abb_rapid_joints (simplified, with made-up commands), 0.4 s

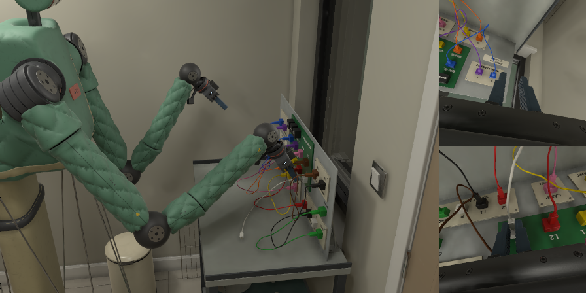R joints 31 8 -26 94 7 -89 26, 902 -89 188, 54 0 -84, -1 100 0, 11. L joints 15 -5 7 134 -10 -105 -2, 682 302 336, 65 14 -74, -21 98 0, 24. Torso joints 914. Base. Camera 501 -1434 983, 8 90 -44, 99 -10 -2
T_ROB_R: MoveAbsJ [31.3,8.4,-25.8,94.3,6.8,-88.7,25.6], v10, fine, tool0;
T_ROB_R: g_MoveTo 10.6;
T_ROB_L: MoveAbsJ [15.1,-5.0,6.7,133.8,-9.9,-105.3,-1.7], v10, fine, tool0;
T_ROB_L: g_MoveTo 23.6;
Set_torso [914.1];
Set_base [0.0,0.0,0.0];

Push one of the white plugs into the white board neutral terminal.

T_ROB_R: MoveAbsJ [32.2,8.1,-25.8,92.3,6.7,-86.9,25.4], v20, fine, tool0;
T_ROB_R: g_MoveTo 0.0;
T_ROB_L: MoveAbsJ [15.2,-5.0,6.7,133.5,-9.9,-105.2,-1.6], v10, fine, tool0;
